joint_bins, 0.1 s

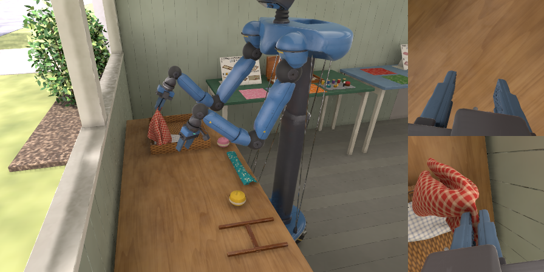R joints -3 31 107 -1 -108 -88, 649 -190 311, 50 1 -87, 87 1 50, 10. L joints -8 14 114 8 -105 -46, 558 121 211, 38 -19 -91, -80 -56 -21, 50. Torso joints 723. Base. Camera 712 1330 929, -19 -86 -48, -97 22 -2

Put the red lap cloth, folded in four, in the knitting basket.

129 128 128 128 128 128 22 127 128 128 128 128 128 136 128 128 142 128
